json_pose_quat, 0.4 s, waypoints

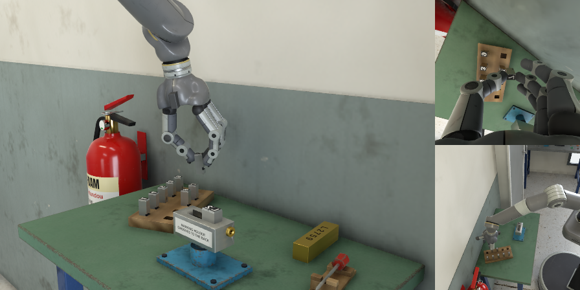R 554 479 126, 20 3 -98, 81 -57 15, 14, tips 0 -12 176, 30 34 178, 0 25 178, -30 34 178. Camera 244 -449 377, 35 91 -23, 93 -37 0
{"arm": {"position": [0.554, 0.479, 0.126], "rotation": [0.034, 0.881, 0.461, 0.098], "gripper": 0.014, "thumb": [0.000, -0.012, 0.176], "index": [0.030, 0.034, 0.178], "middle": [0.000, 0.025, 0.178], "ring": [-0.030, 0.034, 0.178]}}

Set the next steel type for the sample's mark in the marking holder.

{"arm": {"position": [0.517, 0.366, 0.174], "rotation": [0.022, 0.764, 0.638, 0.091], "gripper": 0.000, "thumb": [0.000, -0.009, 0.174], "index": [0.030, 0.035, 0.178], "middle": [0.000, 0.020, 0.176], "ring": [-0.030, 0.035, 0.178]}}
